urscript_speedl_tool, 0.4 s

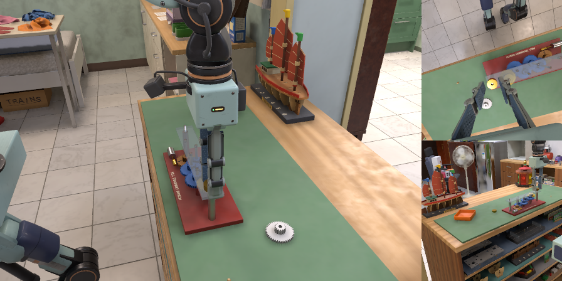R -6 353 468, -1 100 0, -22 0 98, 38. Base. Camera 465, -1 51 86, 100 2 0

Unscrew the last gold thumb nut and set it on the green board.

speedl(in_tool([0.001, -0.001, 0.000, 0.00, 0.00, 2.03]), a=5)
rq_move(184)
set_base([0.000, 0.000, 0.000])
